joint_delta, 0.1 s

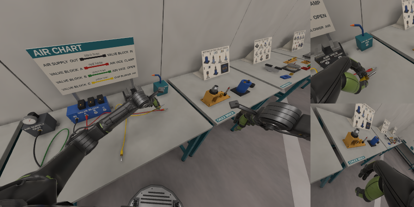R joints 103 85 -108 131 -129 78 -98, 407 -378 203, 1 0 -100, 86 -51 1, 28, tips 15 25 124, 24 68 125, 6 68 125, -10 40 66, -21 39 60. L joints 48 19 -52 96 25 -75 81, 568 8 140, 8 -49 -87, -96 -28 6, 8, tips 16 -36 125, 24 -59 125, 8 -59 125, -10 -43 56, -22 -42 51. Torso joints 458. Base. Camera 104 2 630, 71 4 -70, 5 -100 0

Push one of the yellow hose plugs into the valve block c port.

R500500500500500500500501t500500500i500500500m500500500r500500499l500500500 L488508539554483454579492t504472488i498513495m498515492r500501500l501500500 B500500500
